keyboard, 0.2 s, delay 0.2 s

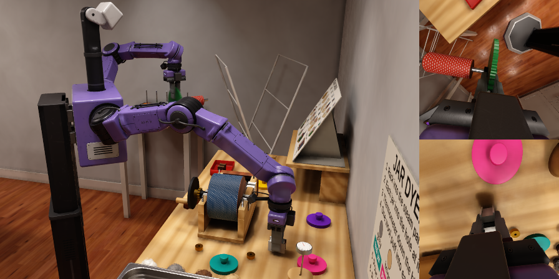R 204 665 979, 1 100 1, -34 1 -94, 26. L -164 375 1763, 0 100 0, -87 0 -49, 12. Base. Camera 695, 0 32 95, 100 0 0

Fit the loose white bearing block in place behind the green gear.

R> a6 r58 w3 x26 L> x12
